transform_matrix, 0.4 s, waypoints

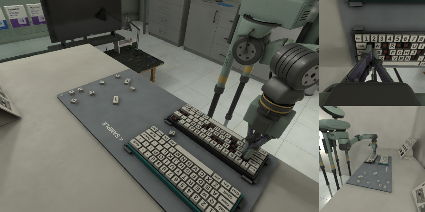R 536 241 51, 0 0 -100, 14 -99 0, 0. Camera 949 334 440, -51 -59 -62, -79 60 8
matrix: 0.990 0.141 -0.003 0.536 0.141 -0.990 0.005 0.241 -0.002 -0.005 -1.000 0.051; gripper: 0.000

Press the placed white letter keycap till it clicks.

matrix: 0.990 0.138 -0.004 0.543 0.138 -0.990 -0.004 0.204 -0.004 0.003 -1.000 0.065; gripper: 0.025
